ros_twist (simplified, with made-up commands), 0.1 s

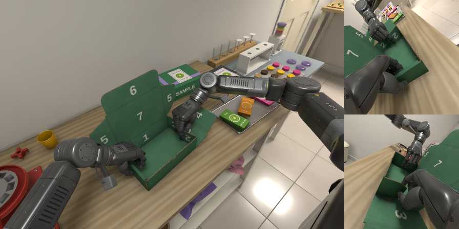R 500 -117 38, -13 35 -93, 2 94 35, 0, tips 15 44 119, 22 55 124, 5 41 64, -9 38 58, -20 38 54. L 490 106 45, 0 0 -100, -8 100 0, 24, tips 15 -34 124, 21 -73 126, 4 -73 125, -13 -73 121, -27 -75 110. Base. Camera 167 179 585, 57 -43 -70, -63 -77 -4

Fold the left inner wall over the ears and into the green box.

right_twist: {linear: {x: 0.000, y: 0.000, z: 0.000}, angular: {x: 0.00, y: 0.00, z: 0.00}}
right_gripper: {position: 0.000}
right_thumb: {thumb_x: 0.000, thumb_y: 0.000, thumb_z: 0.000}
right_index: {index_x: 0.000, index_y: 0.000, index_z: 0.000}
right_middle: {middle_x: 0.000, middle_y: 0.000, middle_z: 0.000}
right_ring: {ring_x: 0.000, ring_y: 0.000, ring_z: 0.000}
right_little: {little_x: 0.000, little_y: 0.000, little_z: 0.000}
left_twist: {linear: {x: 0.002, y: 0.030, z: 0.143}, angular: {x: 0.00, y: 0.00, z: 0.00}}
left_gripper: {position: 0.024}
left_thumb: {thumb_x: 0.000, thumb_y: 0.000, thumb_z: 0.000}
left_index: {index_x: 0.000, index_y: 0.000, index_z: 0.000}
left_middle: {middle_x: 0.000, middle_y: 0.000, middle_z: 0.000}
left_ring: {ring_x: 0.000, ring_y: 0.000, ring_z: 0.000}
left_little: {little_x: 0.000, little_y: 0.000, little_z: 0.000}
cmd_vel: {linear: {x: 0.000, y: 0.000}, angular: {z: 0.00}}
